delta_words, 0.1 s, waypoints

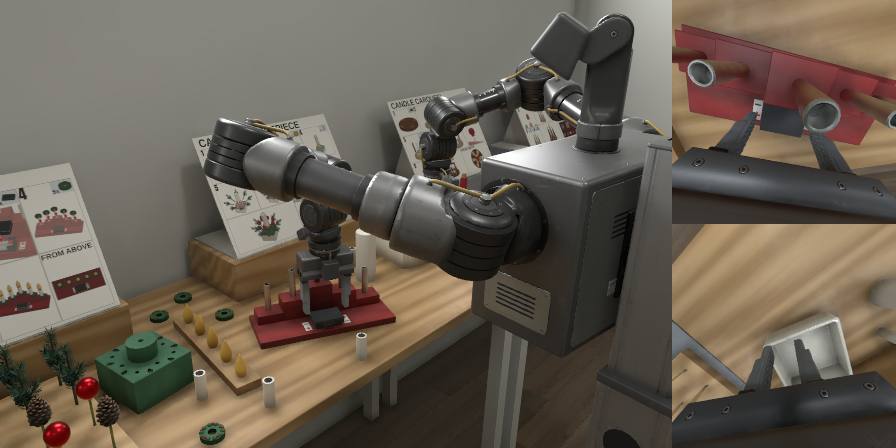R 247 541 1400, 0 100 -1, -94 0 -35, 30. L -31 591 1070, 0 100 0, 94 0 33, 75. Base. Camera 1432, -1 36 93, 100 2 0

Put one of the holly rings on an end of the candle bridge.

R right 0 L left 10 up 50 tipaway 0 close 13 B500500500
